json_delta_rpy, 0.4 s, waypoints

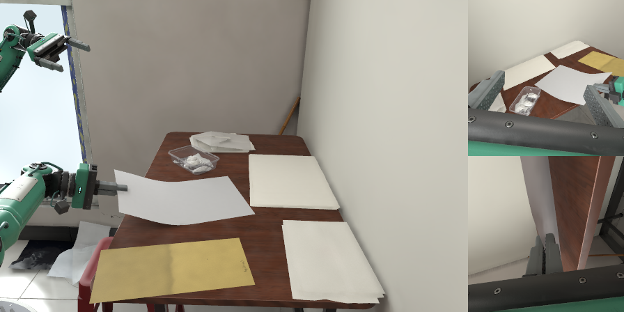R 481 -289 62, 87 -42 -26, -23 11 -97, 2. L 527 39 369, 40 -89 -20, -87 -30 -40, 110. Camera 66 -1112 543, 66 64 -39, 71 -71 3

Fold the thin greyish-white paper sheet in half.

{"right": {"position": {"x": 22.2, "y": -5.1, "z": 73.4}, "rotation": {"roll": 9.9, "pitch": 19.6, "yaw": 2.0}, "grip": 0.00}, "left": {"position": {"x": -0.5, "y": 0.2, "z": 0.1}, "rotation": {"roll": 0.0, "pitch": -0.1, "yaw": 0.0}}}
